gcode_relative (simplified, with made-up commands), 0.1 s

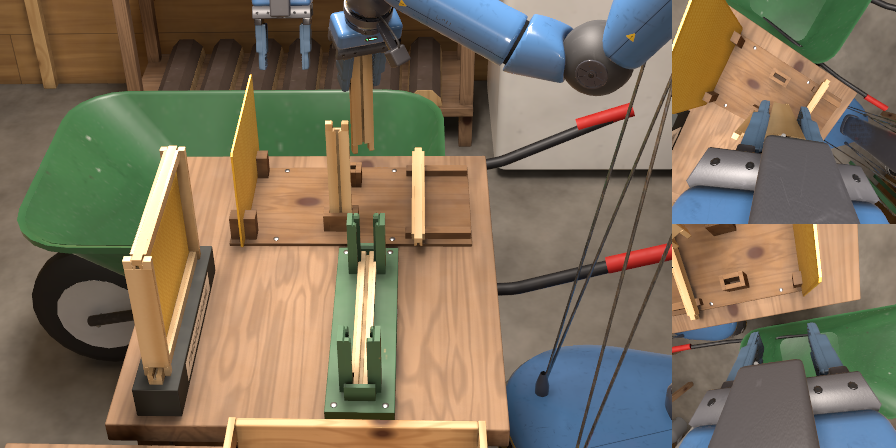R 582 -344 162, 10 33 -94, 95 -30 0, 60. L 506 -146 225, 3 -34 -94, -100 -6 -1, 38. Base. Camera 868 1287 1052, -17 -78 -60, -97 24 -4

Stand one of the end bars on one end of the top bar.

T2 G91 G1 X-4.3 Y21.3 Z9.3 A-0.1 B0.1 C6.8 S0.1
